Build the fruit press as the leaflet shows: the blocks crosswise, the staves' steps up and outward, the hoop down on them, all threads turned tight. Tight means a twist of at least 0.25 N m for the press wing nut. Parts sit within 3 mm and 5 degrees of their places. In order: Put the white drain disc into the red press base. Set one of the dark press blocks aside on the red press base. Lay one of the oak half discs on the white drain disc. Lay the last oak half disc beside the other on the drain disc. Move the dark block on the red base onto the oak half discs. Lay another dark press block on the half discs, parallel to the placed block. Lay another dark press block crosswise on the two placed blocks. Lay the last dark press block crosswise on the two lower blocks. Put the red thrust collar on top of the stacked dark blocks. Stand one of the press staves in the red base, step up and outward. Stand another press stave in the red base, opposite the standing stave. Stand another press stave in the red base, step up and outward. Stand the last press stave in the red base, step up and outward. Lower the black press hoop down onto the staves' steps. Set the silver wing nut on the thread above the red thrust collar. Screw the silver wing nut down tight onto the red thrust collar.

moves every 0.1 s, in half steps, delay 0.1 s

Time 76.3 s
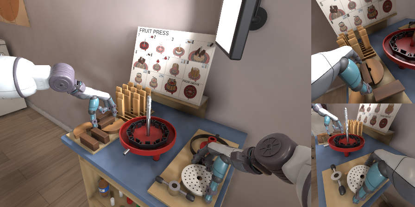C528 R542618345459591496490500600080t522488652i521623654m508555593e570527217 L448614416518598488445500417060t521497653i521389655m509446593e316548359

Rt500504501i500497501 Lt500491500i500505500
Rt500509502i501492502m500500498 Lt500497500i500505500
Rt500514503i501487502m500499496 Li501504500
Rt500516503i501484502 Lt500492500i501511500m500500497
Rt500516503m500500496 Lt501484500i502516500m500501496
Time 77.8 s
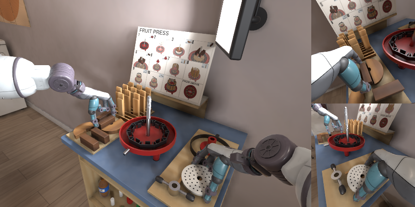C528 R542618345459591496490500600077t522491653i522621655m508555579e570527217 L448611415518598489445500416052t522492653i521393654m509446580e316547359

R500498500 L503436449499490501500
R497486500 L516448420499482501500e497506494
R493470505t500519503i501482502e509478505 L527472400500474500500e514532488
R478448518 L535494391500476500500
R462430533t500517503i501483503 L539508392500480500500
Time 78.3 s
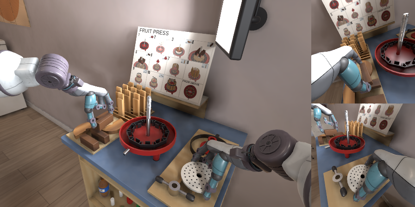C528 R540612347459591496491500600077t521491653i521621654m508555579e572523217 L453600394520598492461500408053t522492653i521393654m509445579e316551356

R448418545t501516503i501484503 L541520402499488501500
R443412548i501485503e506454541 L537532418499494501500
R443410548t501517503i501483502e506450544 L525542447
R443408548t501519503i501480502e505454545 L513548471
R440412545t501520503e501460547 L505546488
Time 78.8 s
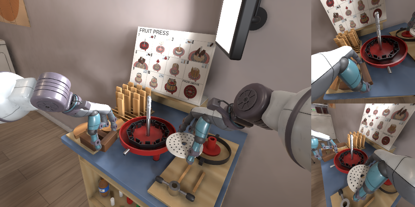C528 R525589359459591496491501600077t522491653i521621655m508555579e574511228 L460609376520598493466500406053t522492653i521393654m509445579e325565349

R441408549e498456550 L501534499
R444406549t501519503i501482502e494454551 L501516501
R440414548499498501500t500517503i500483502e491460554
R439422558t500516503i500484503e486464566
R441440568t500515503i501485503e479470576
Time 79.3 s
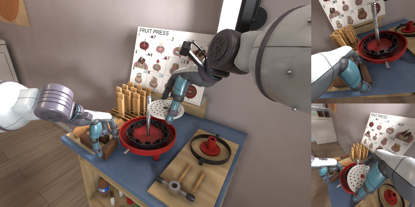C528 R508563375459591495490501599077t522491653i521621654m508555579e572500243 L461614375520598493466500406053t522492653i521393654m509445579e325567348

R444468576 L499500501
R451496574t500518503i501482502
R468522550t501520503i501480502
R487526523i501480502
R500518506
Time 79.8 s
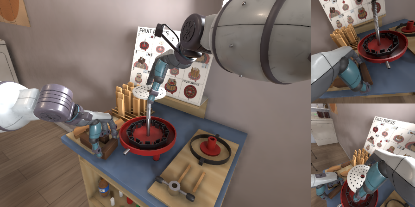C528 R499564389459591495490501599077t522491653i521621655m508555579e565500259 L461614376520598493466500406053t522492653i521393654m509445579e325567348

Rt500519503i500481502
Rt500518503i500483502
Rt501517503
Rt500516503i501484503
R500500500
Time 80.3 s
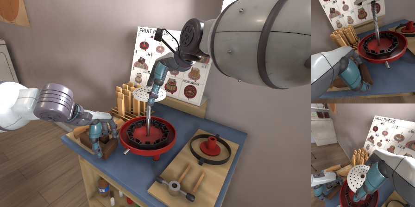C528 R499565389459591495490501599077t521491653i521621655m508555579e565501259 L461614376520598493466500406053t522492653i521393654m509445579e325567348

R500504500t500515503i501485503 L500502500
R500512500t500517503i501482502 L500506500499498499500
R499518501t500520503i501480502 L500512500
R500520503500502500500i501480502e499502504 L500512500
R501530501 L500508500t501490500i501509500
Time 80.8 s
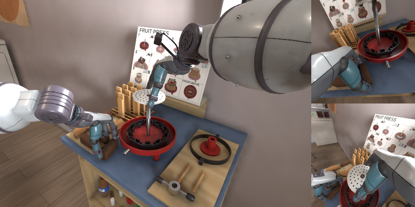C528 R499569389459591495491501600077t521491653i521620655m508555579e565502259 L461616376520598492467499406053t522492653i521393654m509445579e325567347

R500546500i501481502 Lt500501500i500501500
R500564500t501518503i501482502 Li500499500
R501578501e489538506
R501586501t501517503i501484502e488540508 Lt500501500i500499500
R500586500t501516503i501485502e486544506
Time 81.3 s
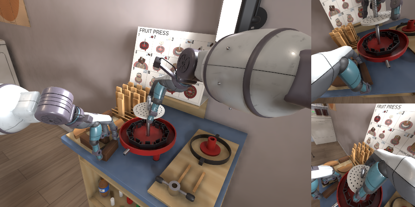C528 R499586389459591495491501600077t522491653i521620654m508555579e562511261 L461616376520598492467499406056t522494653i521391654m509445579e325567347

R499580499t500515503e486544506 Lt500505500i500495500m500500501
R500564500i501486503e487534505 L500500500i500494500m500501507
R501546499i500486502 Lt500503500i500496500m500500507
R500530500 Lm500500507
R500518500499500499500t500507501i500493501 Lm500500507
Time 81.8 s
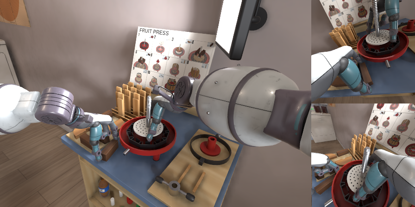C528 R499602389459591495491501600077t522491653i521621654m508555579e560520262 L461617376520598492467499406063t522498653i521386654m509445586e325567347

Rt501500500i501500500 Lt500499500m500501506
Rt500499500i501500500 Lm500500504
Ri500501500 Lm500500502
R500500500t499500500
Rt500499500i500502501
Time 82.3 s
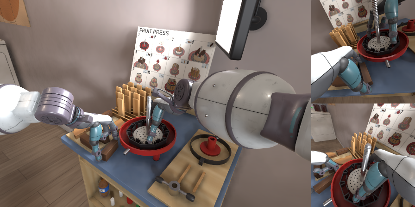C528 R499603389459591495491502600080t521489653i522623654m508555579e559520262 L461617376520598492467499406062t522498653i521386654m509446593e325567347

Rt500496499i500504500m500500501
Ri500506498m500499506
Ri500505499m500500507
Rm500500507
Rm500500507
Rt500501500m500499506
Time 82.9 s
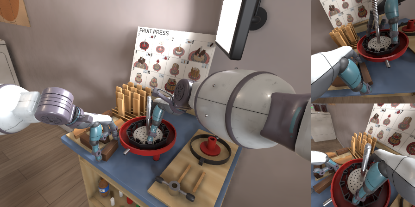C528 R499603389459591495491502600086t522486652i522630653m508554589e559520262 L461617376520598492467499406062t522498653i521386654m509446593e325567347

Rm500500504
Rm500500502
hold
Rm500500501
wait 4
L499492501
L497476503500498500500
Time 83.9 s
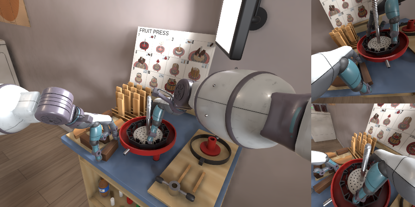C528 R499603389459591495491502600085t521487652i522630653m508554593e559520262 L460615376520598492467499406062t522498653i521386654m509446593e324567347

L491462513497488506500t500497500i500504500
L481456529495472514500t500493500i500508500e531498523
L472456545492460520500t500491500i500510500e548502528
L467458554491454524500t499489500i500506500e558508529
L461466557490450526500t499496500i500506500e565510527
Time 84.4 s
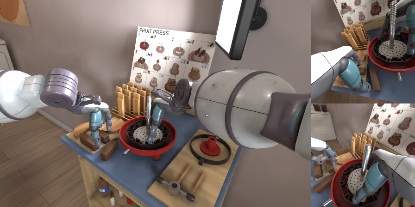C528 R499603389459591495491502600085t521487652i522630653m508554593e559520262 L454605384510599491494492401048t521489653i521396654m509446593e333567352

L459472560491448527500t500497500i500505500e568506527
L464480551493454526500t500497500
L472490537495466520500t501496500i501504500
L479498526496474516500t500501500i500501500e524478530
L481500526496478513500t500500499i500501500e503426568
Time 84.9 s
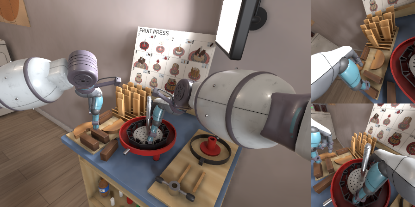C528 R499603389459591495491502600085t521487652i522630653m508554593e559520262 L445601396496599486532488406040t522484653i522402654m509446593e345567358

L479500526496478513500t500499500i500499500e495392585
R500494500 L474506528495474514500e501388579
R500484500 L474508528494470513500e512396567
R500480500 L474510528492468515500e518408557
R517482491501500499500 L473514527492466517500e529416551
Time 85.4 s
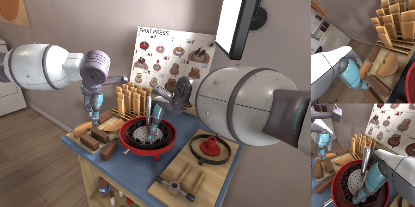C528 R499599389459591495491502600085t521487652i522630653m508554593e560519262 L438603403487597479559490420040t522483653i522401654m509446593e347539378

R543484480503498494500 L472520528491462519500e540422545
R568484473501498490500 L474520528492458520500e547430538
R591492469502496486500 L477524525492458520500e551442530
R608506468503496481500 L480526519492462517500e548460522
R615512475503496479500 L485518513495474514500e536476514
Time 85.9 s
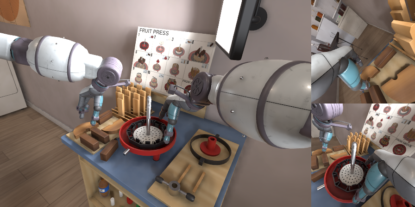C528 R522598381472596496488500599085t521487652i522630653m508554593e566514252 L431609409481592466585499447040t522483653i522401654m509446593e358523387

R617510485503494476500 L492508509498484509500e523486507
R616514495502494474500 L496504504
R611516504502496474500
R601516511503496476500e499494507
R587514515503496479500e498494511
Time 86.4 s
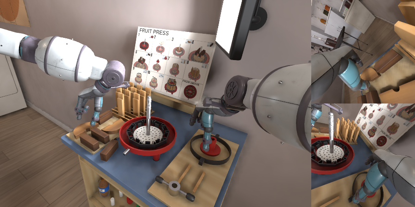C528 R550602381491600498483501599085t521487652i522630653m508554593e567513249 L430610410480591465587500451040t522483653i522401654m509446593e361521388

R561510513504498484500e495498512 L500500500
R536508508502498489500
R514500505
hold
R499502499
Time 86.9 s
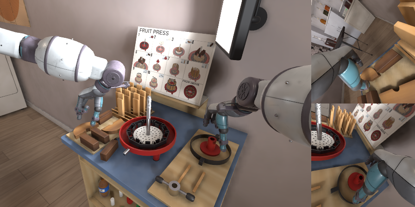C528 R560604383500600499482501598085t521487652i522630653m508554593e567513251 L430610410480591465587500451040t522483653i522401654m509446593e361521388

hold
hold
hold
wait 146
L503514500499500501500e510494504
L503526500e519490506
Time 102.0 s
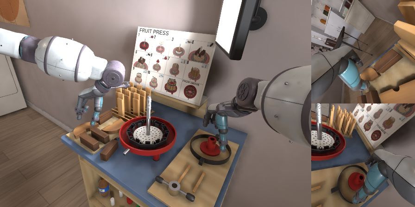C528 R560604383500600499482501598085t521487652i522630653m508554593e567513250 L430610410480591465587500451040t522483653i522401654m509446593e362520388

L503530500e519490506
L503524500t500499500i500502500e513492504
L500514500t500495500i500505500
hold
Lt500496500i500505500
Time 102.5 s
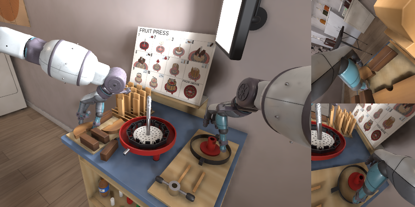C528 R560604383500600499482501598085t521487652i522630653m508554593e567513250 L430616410479591465587501451034t522480653i522405654m509446593e365519389

Lt499496500i500504500
Lt500498500i500503500
Lt501491499i501508499m500500497
Lt502485498i502514498m500501496
Lt501484497i502515497m500500496
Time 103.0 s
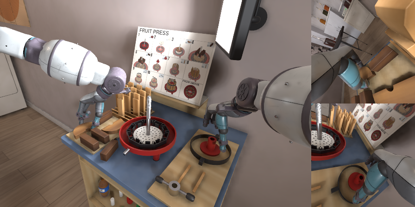C528 R560604383500600499482501598085t521487652i522630653m508554593e567513250 L430616410479591465587501451031t522478653i522407654m509446590e365519389

Lt501483497i502517497m500500496
L500498500m500500496
L503484500500502500500m500500496e503480506
L508466497500506500500m500500496e506456511
L522438491500520500500e516424518
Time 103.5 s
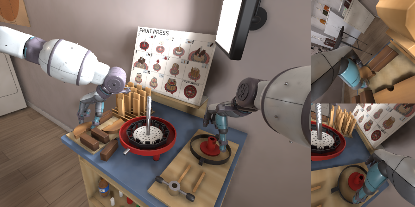C528 R560604383500600499482501598085t521487652i522630653m508554593e567513250 L431614410479591465586501450030t522477653i522407654m509446584e366515390

L537418483500534500500m500500496e529404519
L557404482500546500500e533410514
L571402484500552500500e537430510
L586416489499556501500m500498498e547448505
L599428498500556500500e561448502
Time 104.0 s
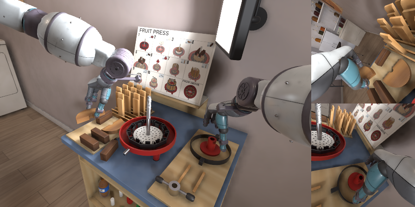C528 R560604382500600499482501598085t521487652i522630653m508554593e567513250 L444591406468591476561501421030t522477653i522407654m509446580e375494393

L611444506500554500500e581434498
L615466513500552500500e586446495
L620484520500548500500e582472491
L619496524500544500500e579492488
L619510524500542497500e576504485
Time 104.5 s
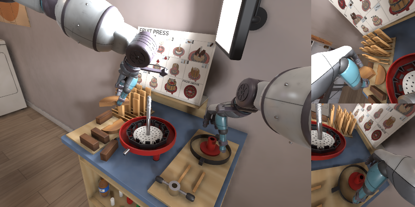C528 R560604383500600499482501598085t521487652i522630653m508554593e567513250 L474580410459591493517501401031t522477653i522407654m509444578e398483391

L617522520500544497500e567524486
L613528501500548497500e557526485
L602534474500552497500e549518485
L577536440501554496500e528510490
L546540414501552496500e511510497
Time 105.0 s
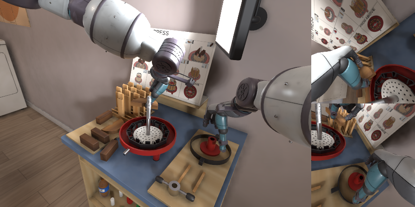C528 R560604383500600499482501598085t521487652i522630653m508554593e567513250 L506588408460591513468500405031t522477653i522407654m509444578e414487387

L518542419500540497500
L499542436499524499500
L491540459499510499500
L491532478
L492520490
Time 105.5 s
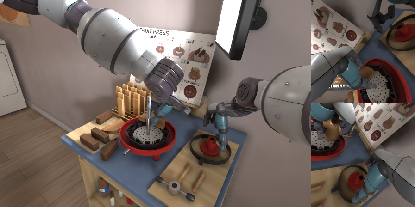C528 R560604383500600499482501598085t521487652i522630653m508554593e567513250 L507597393465591522449500414031t523477653i522407654m509444578e414492387

hold
hold
L499500499
hold
hold
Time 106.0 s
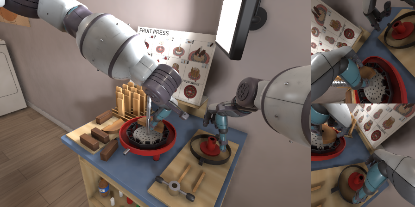C528 R560604383500600499482501598085t521487652i522630653m508554593e567513250 L507598393465591521449500414031t523477653i522407654m509444578e414492387

hold
Lt499484497
hold
hold
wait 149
L500504494501504501500
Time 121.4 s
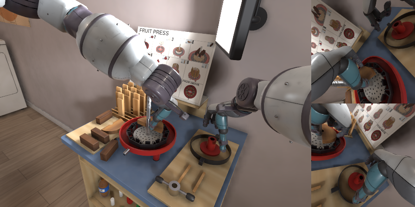C528 R560604383500600499482501598085t521487652i522630653m508554593e567513250 L507598393465591521449500414031t522477653i522407654m509444578e414492387

L501510490503506503500
L500516492503504503500e513502495
L500518497t499488498i502513498
L500512500t500496500i501505500
Lt501500500i500499500
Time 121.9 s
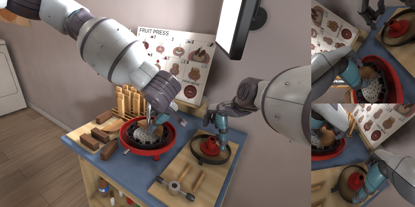C528 R560604383500600499482501598085t521487652i522630653m508554593e567513250 L507602391464590524447501415032t521478653i522407654m509444578e416494386

Lt501500500
Lt500501500i500499500
hold
Lt500503500i500497500
Lt500505500i500496500m500501504
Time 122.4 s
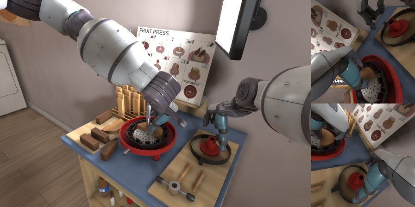C528 R560604383500600499482501598085t521487652i522630653m508554593e567513250 L507602391464590524447501416035t522479653i522404655m509444578e415494386

Lm500502508
Lm500502509
Lm500500509
Le485528505
Lm500500504e471556506
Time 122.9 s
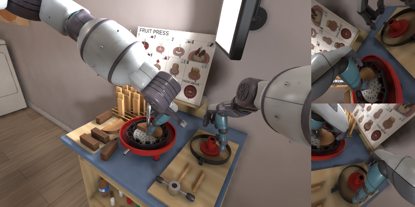C528 R560604383500600499482501598085t521487652i522630653m508554593e567513250 L507602391464590523447501415040t522484653i522401655m509445591e414496386

L497504500500500500500m500500502e465568503
Le467566500
Le470568497
L500504497e473570494
Le474568490
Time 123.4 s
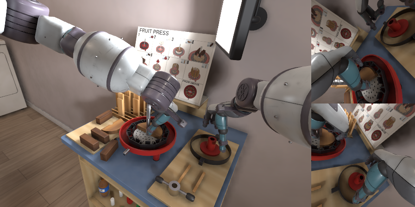C528 R560604383500600499482500598085t521487652i522630653m508554593e567513250 L507601391464590523447501415040t522484653i522401655m509446593e406514386

L500500500e477568487
L500502500e478568485
Le481566482
Le482566478
Le483564477
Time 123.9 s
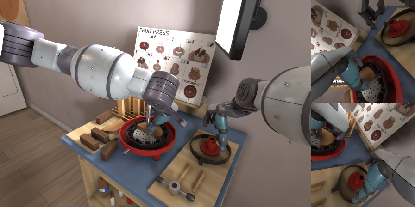C528 R560603383500600499482500598085t521487652i522630653m508554593e567513250 L507601391464590523447500415040t522484653i522401655m509446593e400532382

Le486564474
L501502499503502500500e489564471
Le490562469
Le493562466
Le494562462
